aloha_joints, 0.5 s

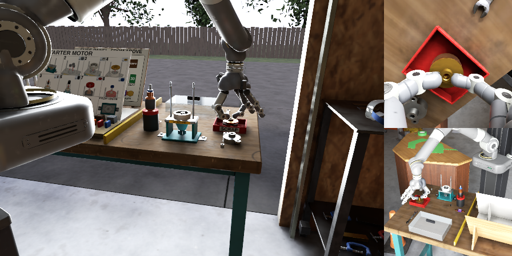R joints 22 51 13 79 -29 60 9, 691 -159 38, 0 0 -100, 85 -52 0, 13, tips 0 -22 157, 30 121 161, 0 15 160, -30 120 161. Torso joints 787. Base. Camera -167 -529 329, 79 50 -34, 54 -84 1
[0.393, 0.882, 0.228, 1.385, -0.509, 1.054, 0.158, 0.09, 0.000, -0.022, 0.157, 0.030, 0.121, 0.161, 0.000, 0.015, 0.160, -0.030, 0.120, 0.161, 0.787, 0.000, 0.000, 0.000]

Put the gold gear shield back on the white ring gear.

[0.401, 0.693, 0.244, 1.420, -0.522, 1.241, 0.029, 0.00, 0.000, -0.015, 0.156, 0.030, 0.117, 0.163, 0.000, 0.006, 0.156, -0.030, 0.112, 0.167, 0.787, 0.000, 0.000, 0.000]
